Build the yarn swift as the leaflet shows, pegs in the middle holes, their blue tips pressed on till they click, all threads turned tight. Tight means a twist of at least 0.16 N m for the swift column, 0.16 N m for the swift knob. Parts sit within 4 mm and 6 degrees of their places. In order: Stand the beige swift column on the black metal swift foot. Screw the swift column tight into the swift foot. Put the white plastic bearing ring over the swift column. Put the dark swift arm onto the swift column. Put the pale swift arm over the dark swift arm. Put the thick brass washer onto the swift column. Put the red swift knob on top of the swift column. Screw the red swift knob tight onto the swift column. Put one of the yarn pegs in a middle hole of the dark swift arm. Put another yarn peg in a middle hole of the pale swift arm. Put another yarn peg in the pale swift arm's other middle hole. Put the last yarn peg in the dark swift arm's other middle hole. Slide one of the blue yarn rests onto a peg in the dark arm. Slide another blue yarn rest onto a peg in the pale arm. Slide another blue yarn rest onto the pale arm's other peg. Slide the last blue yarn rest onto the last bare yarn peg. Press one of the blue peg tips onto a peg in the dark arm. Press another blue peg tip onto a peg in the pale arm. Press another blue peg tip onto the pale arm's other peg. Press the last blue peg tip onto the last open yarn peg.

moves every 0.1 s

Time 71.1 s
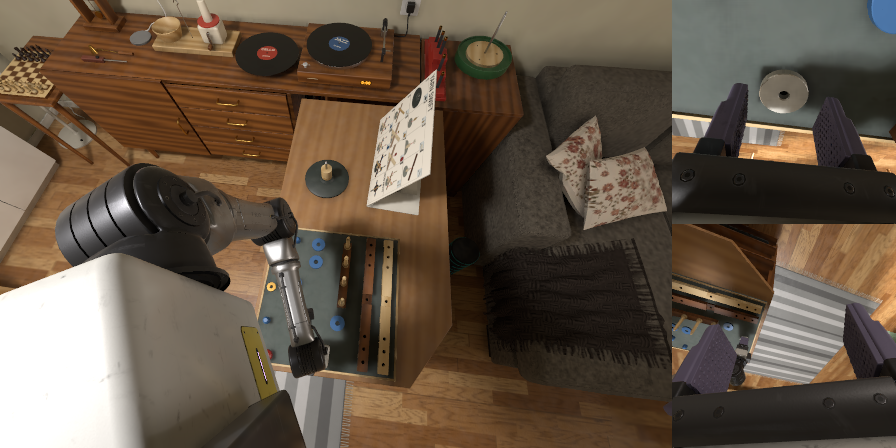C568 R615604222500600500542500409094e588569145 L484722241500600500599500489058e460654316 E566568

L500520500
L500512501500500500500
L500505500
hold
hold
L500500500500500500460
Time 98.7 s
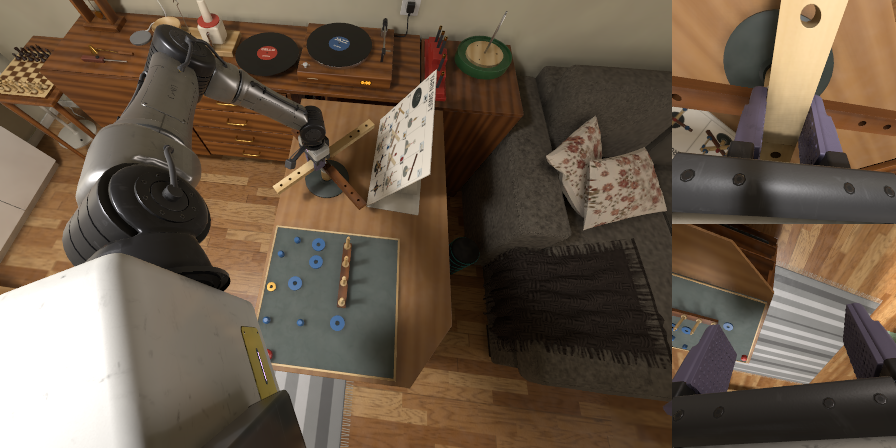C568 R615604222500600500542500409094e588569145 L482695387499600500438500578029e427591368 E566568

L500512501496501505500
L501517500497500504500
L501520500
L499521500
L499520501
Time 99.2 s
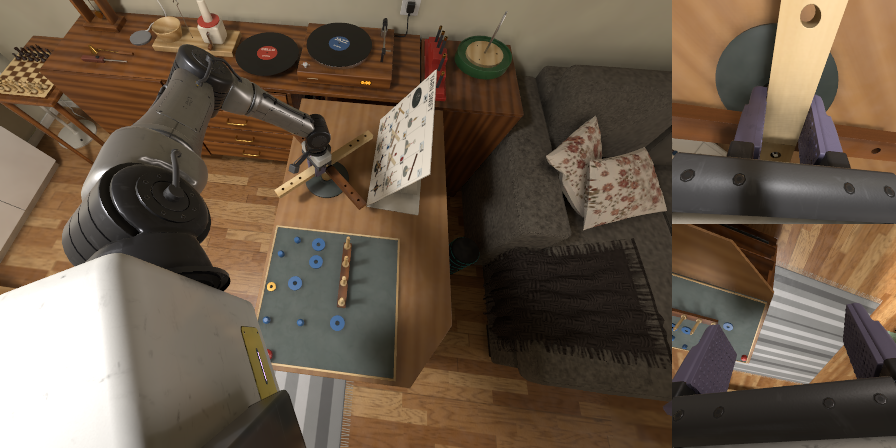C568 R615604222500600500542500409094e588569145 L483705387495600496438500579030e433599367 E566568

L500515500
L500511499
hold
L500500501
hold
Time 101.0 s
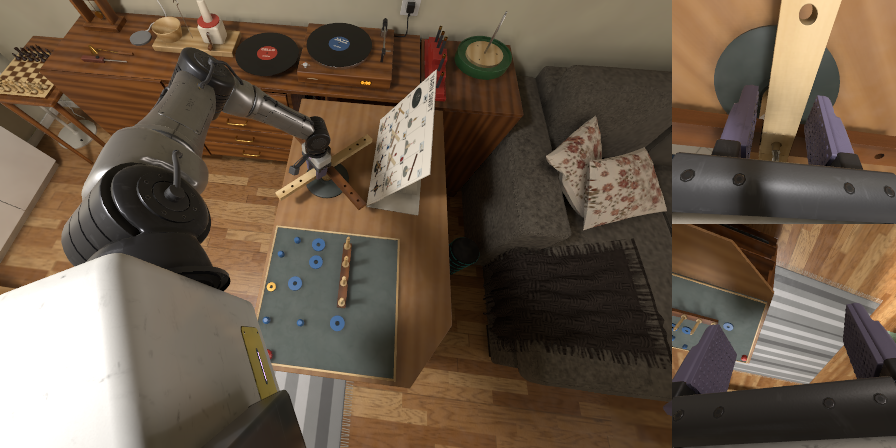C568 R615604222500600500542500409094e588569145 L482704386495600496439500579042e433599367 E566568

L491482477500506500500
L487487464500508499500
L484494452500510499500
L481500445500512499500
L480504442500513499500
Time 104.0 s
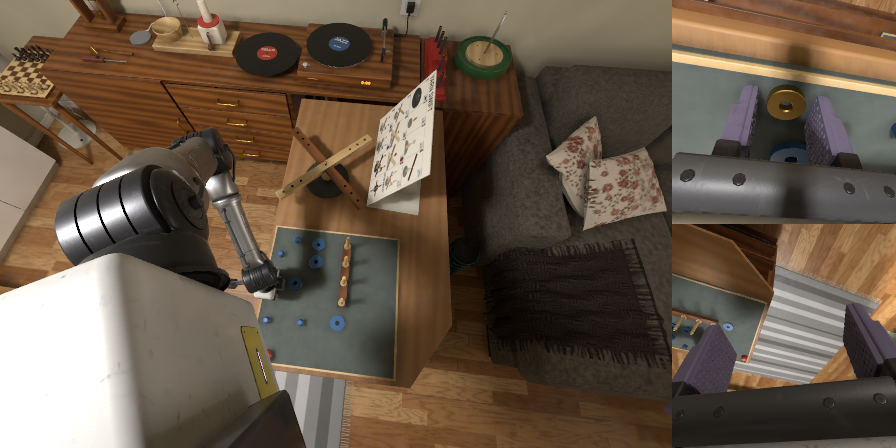C568 R615604222500600500542500409094e588569145 L450727288500600500511500599042e425629347 E566568

L500500500
L500500500500500500460
L500500500500500500460
L500500500500500500460
hold
hold
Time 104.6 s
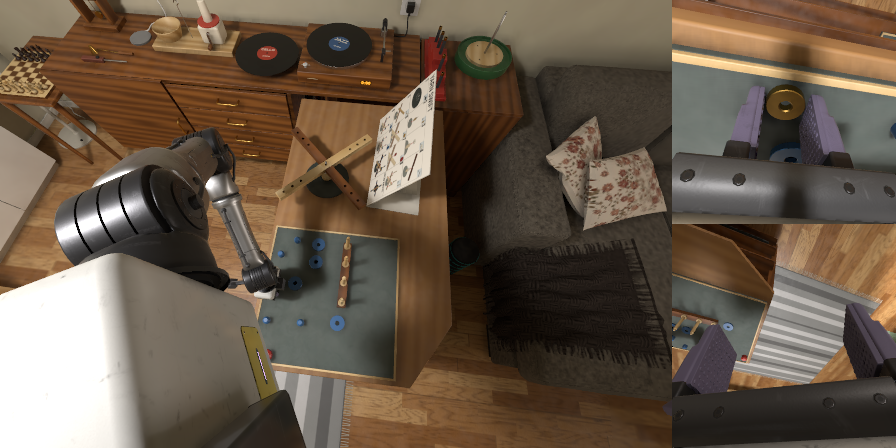C568 R615604222500600500542500409094e588569145 L450727288500600500511500599029e425629347 E566568

L500500500500500500467
hold
hold
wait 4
L500496501
L501490503
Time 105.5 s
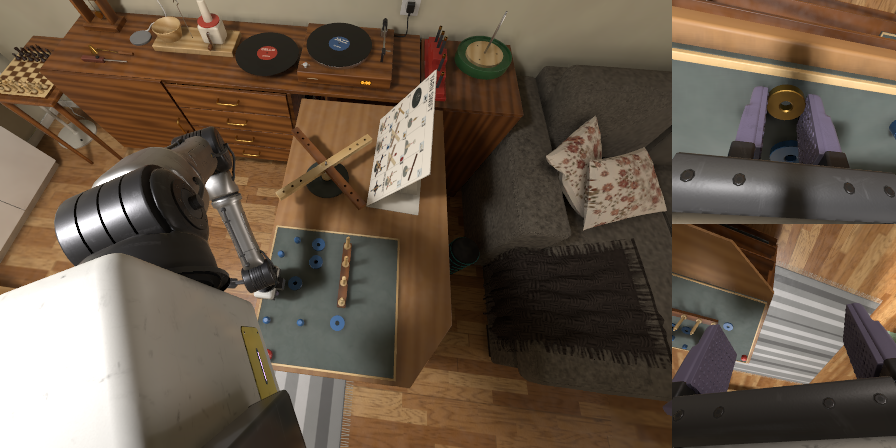C568 R615604222500600500542500409094e588569145 L450726289500600500511500599028e425629347 E566568

L505482512
R500500500 L509477522500501500500
L515476535e504470524
L520477545500501500500
L523480553500501500500
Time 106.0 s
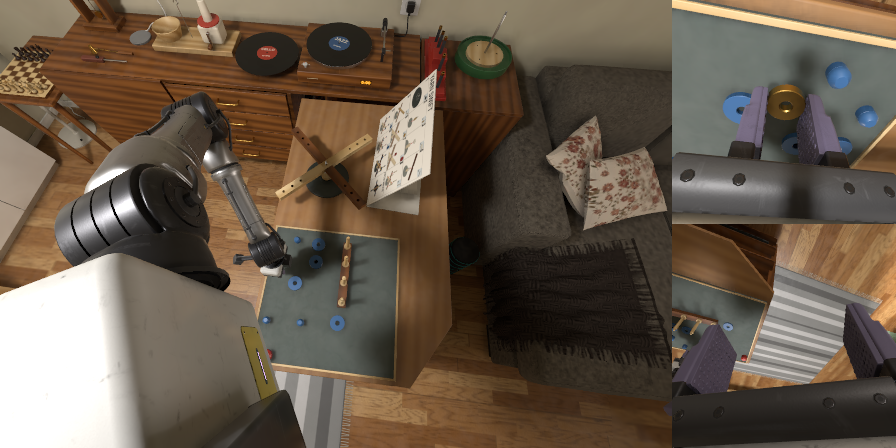C568 R615604222500600500542500409094e588569145 L457713306500600500513500599028e425615357 E566568

L523483556500502500500
L524484557500502500500
L525484557
L525485557500501500500
L524485557500502500500
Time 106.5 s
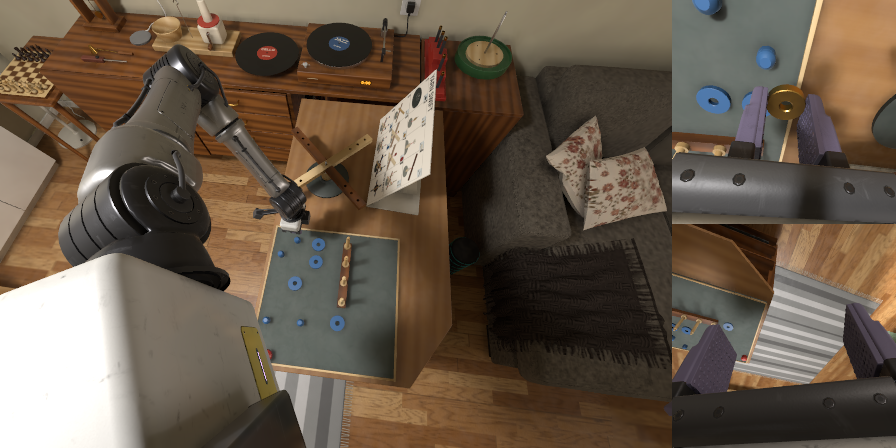C568 R615604222500600500542500409094e588569145 L470705337500600500516500599028e425598365 E566568

L524485557500502500500
L524484557500502499500
L524484557
L524485557501502500500
L525487557
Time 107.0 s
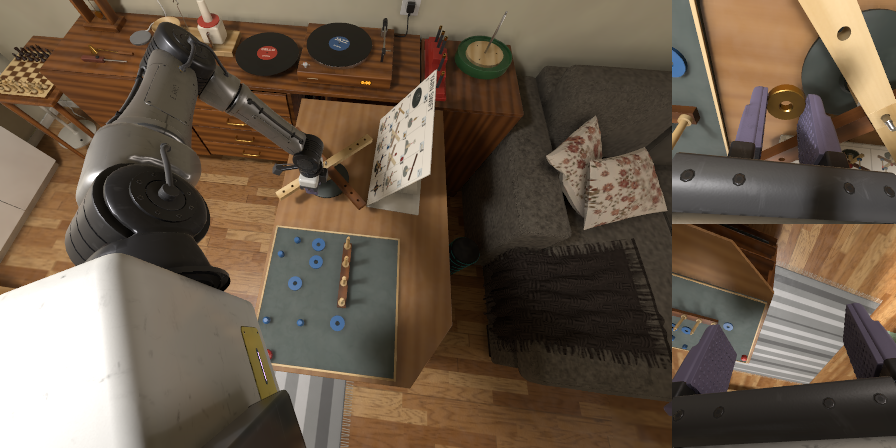C568 R615604222500600500542500409094e588569145 L483697368500600500519500598028e427590368 E566568

L525490556500502500500
L522494551e520504503
L518496544e519506502
L514498532501501500500
L508501519
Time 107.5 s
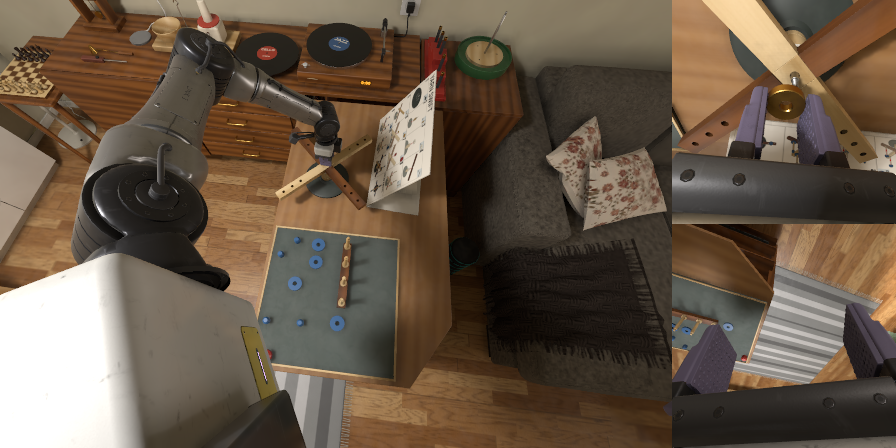C568 R615604222500600500542500409094e588569145 L493694391500600500521500598028e435593369 E566568

L503501508
hold
L500500500
hold
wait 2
L499506500
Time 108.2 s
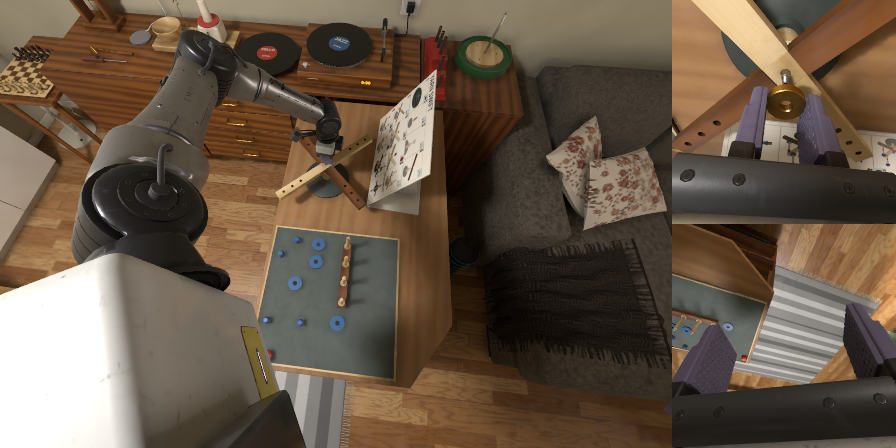C568 R615604222500600500542500409094e588569145 L493694393500600500521500598028e437594369 E566568

L499512500500500499500
L500517500
L500517500
L500515500
L500512501
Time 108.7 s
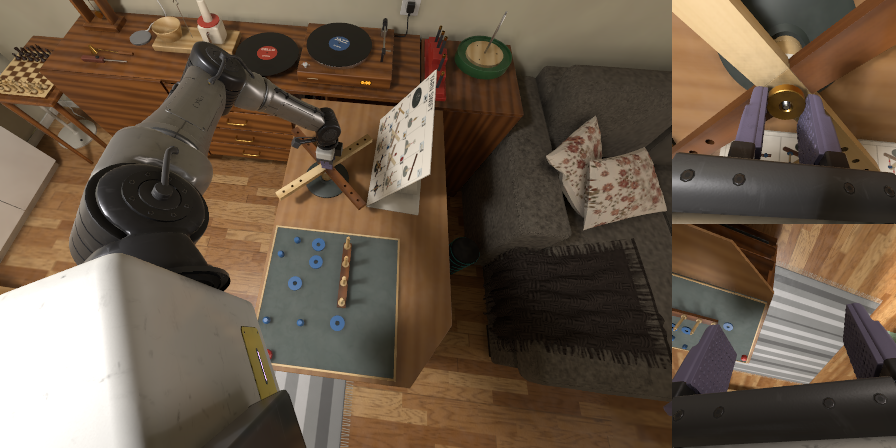C568 R615604222500600500542500409094e588569145 L493702393501600500521500598028e440599368 E566568

L500507501
hold
hold
L500500500500500500514
hold
hold
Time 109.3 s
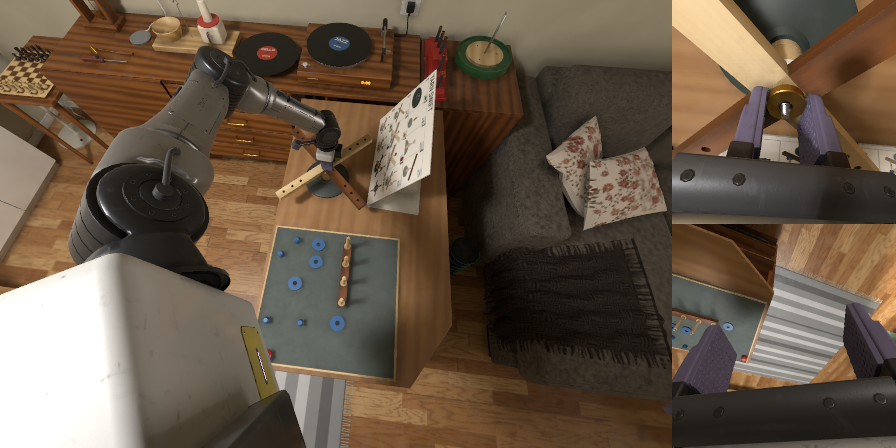C568 R615604222500600500542500409094e588569145 L493704393501600500521500598034e441600367 E566568

hold
hold
hold
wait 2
L499495499
L499489496
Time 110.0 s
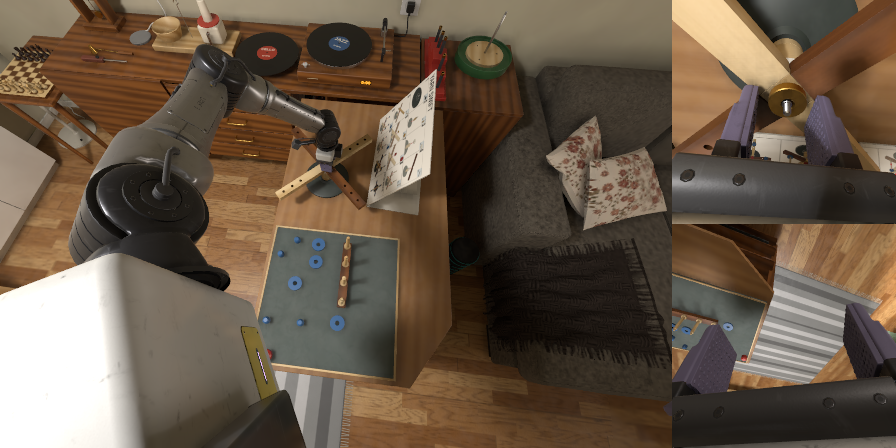C568 R615604222500600500542500409094e588569145 L493703392501600500521500598042e440599368 E566568

L497483490
L495479480
L490481467
L487486457499499500506
L484496448
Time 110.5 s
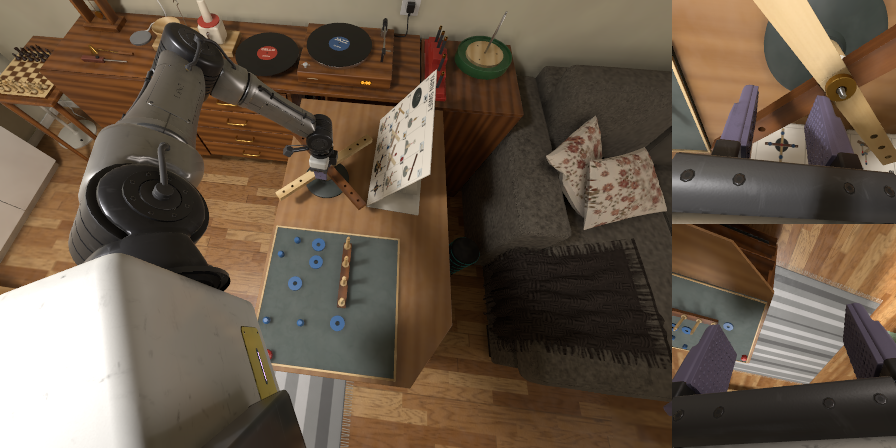C568 R615604222500600500542500409094e588569145 L488694376501600500520500598042e431591369 E566568

L483503443500499500500
L483507442500499501500
L483508442
L483508442499499500500
L483508442499498500500e503510498
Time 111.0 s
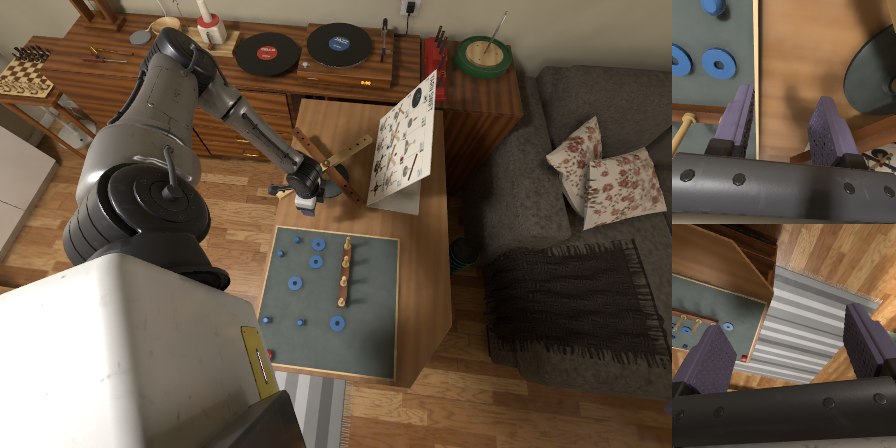C568 R615604222500600500542500409094e588569145 L479697345501600500518500598048e426592367 E566568

L483508442e505515497
L485508443500499500500
L483508442
L483508442500499500500
L483508443
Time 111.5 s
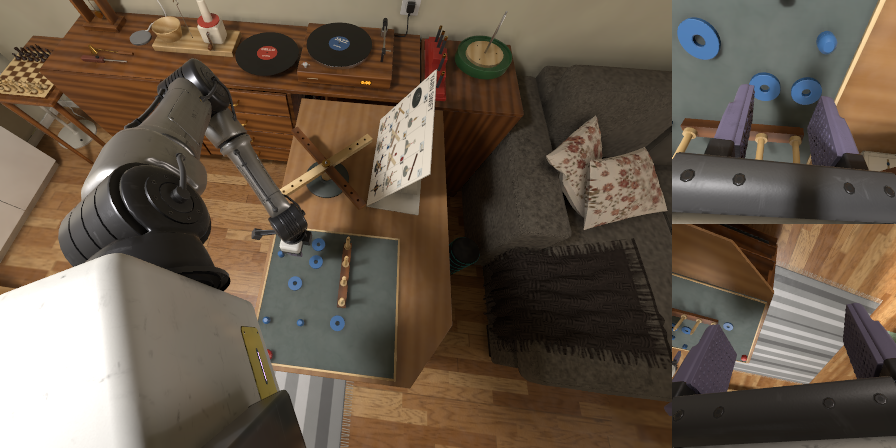C568 R615603222500600500542500409094e588569145 L470701313501600500516500599048e429604364 E566568

L483508442500499500500
L483508442
L483508442499499501500
L483508443499498501500
L483508442e505541468
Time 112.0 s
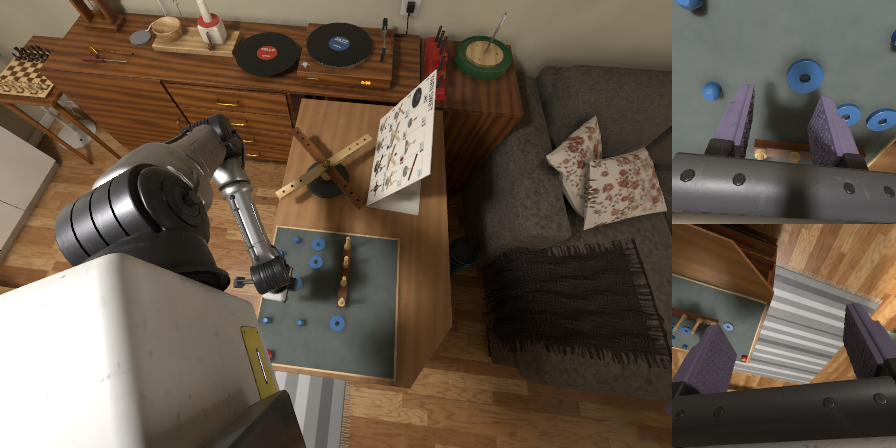C568 R615603222500600500542500409094e588569145 L461706282500600500514500599048e431625352 E566568

L483508442500499500500e505540464
L483508443e502539460
L483508443500499500500e499537457
L483508444e498534455
L485507448500499500500e498528457
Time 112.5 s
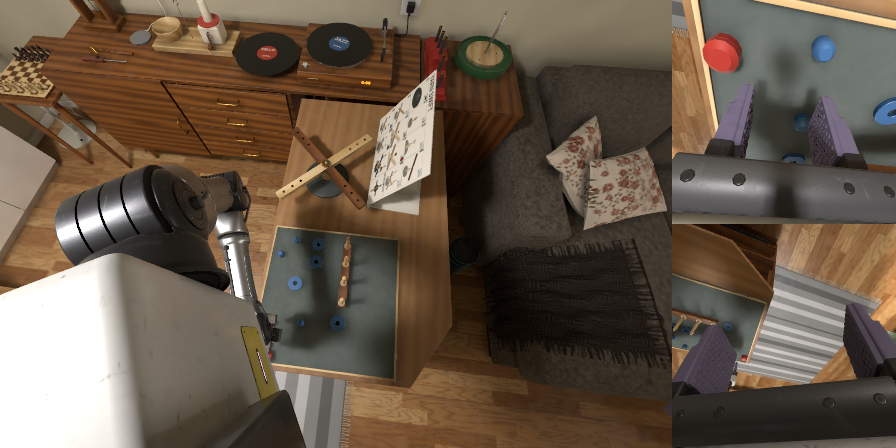C568 R615604222500600500542500409094e588569145 L453710250500600500512500599048e432646330 E566568

L487505456
L491503470
L494502481
L497502492
hold
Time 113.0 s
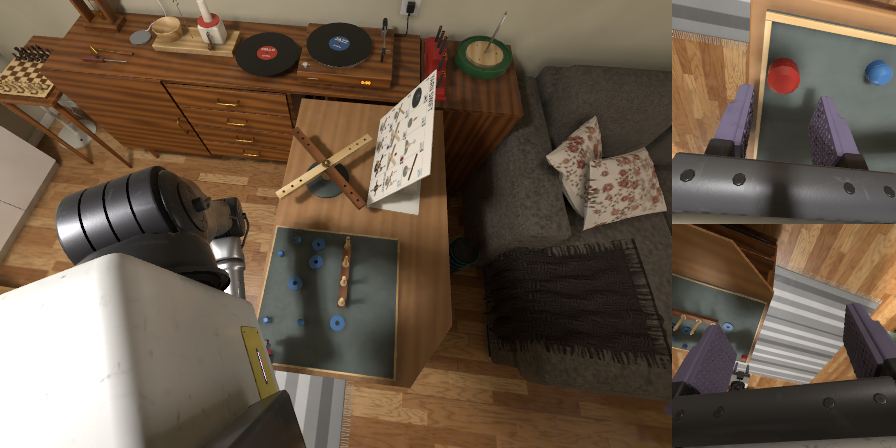C568 R615604222500600500542500409094e588569145 L449712238500600500512500599048e431653317 E566568

L500500500
hold
hold
hold
L501508500
L501517500
